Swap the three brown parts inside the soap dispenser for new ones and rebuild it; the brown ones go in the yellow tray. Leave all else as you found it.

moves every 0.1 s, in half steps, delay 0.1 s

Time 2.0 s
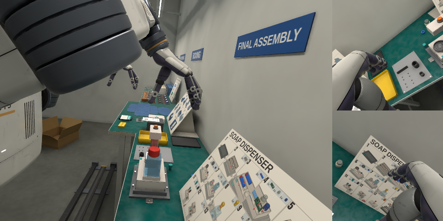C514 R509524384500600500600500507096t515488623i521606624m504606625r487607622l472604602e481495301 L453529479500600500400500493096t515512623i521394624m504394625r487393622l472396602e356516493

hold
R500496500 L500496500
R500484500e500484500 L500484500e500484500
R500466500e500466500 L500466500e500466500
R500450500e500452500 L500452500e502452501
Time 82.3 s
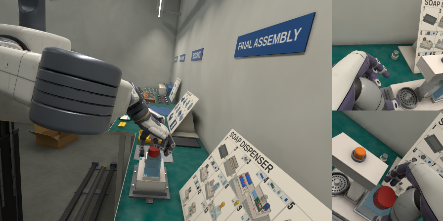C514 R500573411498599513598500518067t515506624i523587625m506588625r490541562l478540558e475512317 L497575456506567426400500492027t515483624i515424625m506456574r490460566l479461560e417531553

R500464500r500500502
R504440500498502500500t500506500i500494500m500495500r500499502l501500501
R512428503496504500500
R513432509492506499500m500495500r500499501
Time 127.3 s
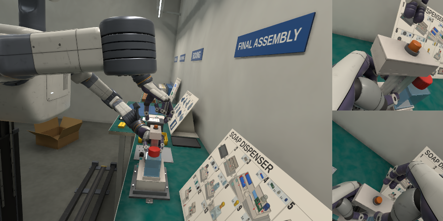C514 R498549431500600500600500507054t515513624i524581626m506581626r490540566l479539560e484495346 L499582427507544410400500492015t517474624i515433626m506455562r489457556l478458551e426557537

Lt499511500i500488500m500501505r500502504l501502503
Lt498510500i500491500m500501506r500501504l501503504
Lt498505500i500496500m500500506r500502507l500501503
Lm500500506l500500502
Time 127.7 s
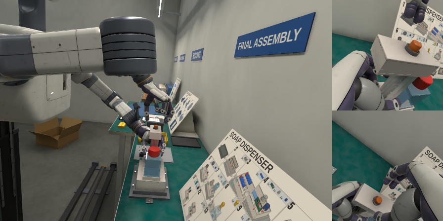C514 R498549431500600500600500507054t515513624i524581626m506581626r490540566l479539560e484495346 L499583427507544410400500492029t516484624i515423626m506456568r490459561l478460554e426557537

Lm500500506r500500503l500500502
R501500494t500494500i500506500m500506500 L500498504r500500502
R501498470500498500500t500492500i500508500m500509500 L498490526504500500500r500500502l501500502
R501494440500494500500t500493500m500507500 L498480550510500501500e496440542
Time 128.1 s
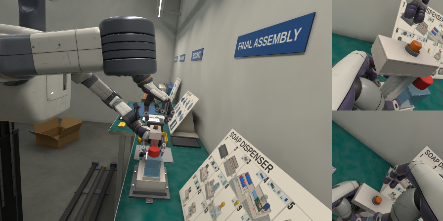C514 R498549429500600500600500508064t515508625i524587626m506586626r490540566l479539560e484495344 L499582428507544411400500492028t515483624i515424626m506456574r490460565l478460557e426556538

R502492410500492500500 L496474572516502501500r500500501l500500502
R504490392500490500500 L495472580520502502500l500500502
R504490386500490500500 L493474584524500502500
R504490386500490500500 L493476584526500502500
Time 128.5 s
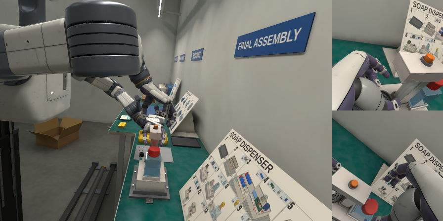C514 R499547409500600500599500514070t515504624i524589626m506589626r490540566l479539560e476496322 L498577444507556417400500492028t515483624i515424626m506456574r490460566l478460559e423539549

R502490388500492500500 L495480574524500502500l501501501
R502490386500492500500 L497480560520502502500t500505500i500494500
R502490386500490500500 L496466550514502501500t500512500i500487500
R504490390500490500500 L492446547
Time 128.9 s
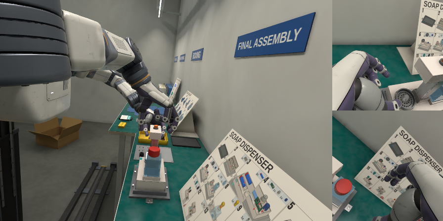C514 R499545387500600501598500520070t515504624i524589626m506589626r490540566l479539560e458499299 L497573457506567426400500492037t515488624i515417626m506456574r490460566l479461560e418525554

R502492408500492500500e411510434 L489426553t500507500
R502494432498494500500 L487414561
R501496462 L488408565
L488412563
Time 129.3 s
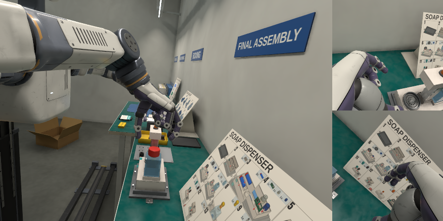C514 R500544372500600500597500525070t515504624i524589626m506589626r490540566l479539560e444501288 L494556469506567426400500492047t515495624i515411626m506456574r490460566l479461560e406515558

L491426551
L492442539
L496466522
hold
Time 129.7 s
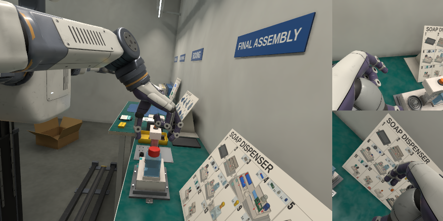C514 R500544372500600500597500525070t515504624i524589626m506589626r490540566l479539560e444501288 L493544477506567426400500493047t515496624i515411626m506456574r490460566l479461560e398511559

hold
hold
hold
hold
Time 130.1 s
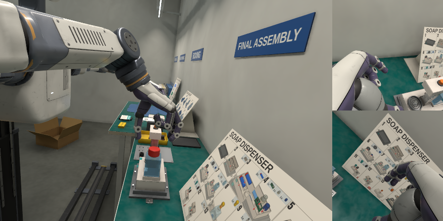C514 R500544372500600500597500525070t515504624i524589626m506589626r490540566l479539560e444501288 L493544477505567426400500493047t515496624i515411626m506456574r490460566l479461560e398511559

hold
hold
hold
hold
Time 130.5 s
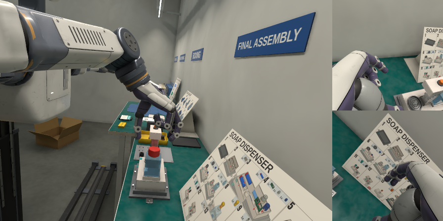C514 R500544372500600500597500525070t515504624i524589626m506589626r490540566l479539560e444501288 L493544477505567426400500493047t515496624i515411626m506456574r490460566l479461560e398511559

hold
hold
hold
hold
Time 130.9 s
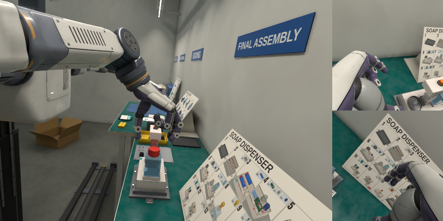C514 R500544372500600500597500525070t515504624i524589626m506589626r490540566l479539560e444501288 L493544477505567426400500493047t515496624i515411626m506456574r490460566l479461560e398511559

done
